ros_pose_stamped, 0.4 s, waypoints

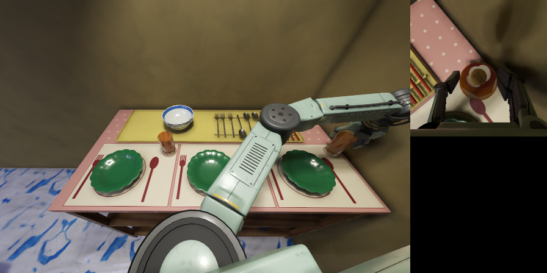R 473 -710 90, 24 -33 -91, -81 -59 0, 76. Base. Head -14 47. Camera 233 -19 533, 66 -16 -73, -24 -97 0
pose: {position: {x: 0.4731, y: -0.7103, z: 0.0898}, orientation: {x: 0.872, y: -0.445, z: 0.184, w: 0.093}}
gripper: {position: 0.0764}
base: {forward: 0.0000, left: 0.0000, turn_left: 0.000}
head: {pan: -0.245, tilt: 0.821}

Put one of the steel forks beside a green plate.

pose: {position: {x: 0.4730, y: -0.7103, z: 0.0973}, orientation: {x: 0.872, y: -0.445, z: 0.183, w: 0.093}}
gripper: {position: 0.0796}
base: {forward: 0.0001, left: 0.0000, turn_left: 0.000}
head: {pan: -0.246, tilt: 0.821}
